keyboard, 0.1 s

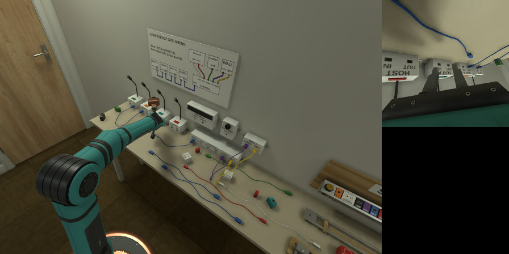R -191 800 944, -9 69 72, -99 2 -14, 33. Base. Camera 880, 3 65 76, 100 -5 0

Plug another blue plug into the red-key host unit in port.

> a17 f2 w14 q4
